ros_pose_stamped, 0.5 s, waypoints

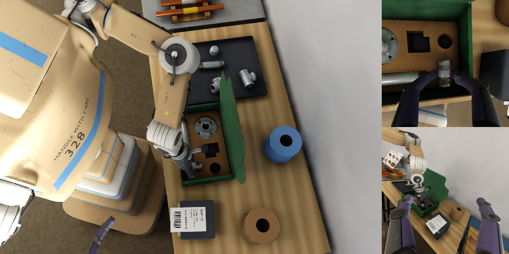R 306 -267 347, 57 82 -7, 80 -52 29, 126, tips 0 -74 146, 0 74 147. L 400 24 64, 34 0 -94, 40 -91 14, 19, tips 0 16 145, 0 -20 146. Base. Camera 446 -231 1181, -8 33 -94, 97 26 1
right_pose: {position: {x: 0.3062, y: -0.2665, z: 0.3474}, orientation: {x: -0.590, y: -0.432, z: -0.644, w: 0.225}}
right_gripper: {position: 0.1261}
right_thumb: {thumb_x: 0.0000, thumb_y: -0.0744, thumb_z: 0.1461}
right_index: {index_x: 0.0000, index_y: 0.0736, index_z: 0.1467}
left_pose: {position: {x: 0.3996, y: 0.0243, z: 0.0639}, orientation: {x: 0.962, y: 0.212, z: 0.166, w: 0.039}}
left_gripper: {position: 0.0188}
left_thumb: {thumb_x: 0.0000, thumb_y: 0.0159, thumb_z: 0.1450}
left_index: {index_x: 0.0000, index_y: -0.0195, index_z: 0.1460}
base: {forward: 0.0000, left: 0.0000, turn_left: 0.000}

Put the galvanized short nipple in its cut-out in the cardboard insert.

right_pose: {position: {x: 0.3063, y: -0.2657, z: 0.3478}, orientation: {x: -0.589, y: -0.433, z: -0.644, w: 0.224}}
left_pose: {position: {x: 0.4003, y: 0.0253, z: 0.0486}, orientation: {x: 0.962, y: 0.211, z: 0.168, w: 0.042}}
left_gripper: {position: 0.0042}
left_thumb: {thumb_x: 0.0000, thumb_y: -0.0113, thumb_z: 0.1307}
left_index: {index_x: 0.0000, index_y: 0.0214, index_z: 0.1212}
base: {forward: 0.0002, left: 0.0001, turn_left: 0.000}
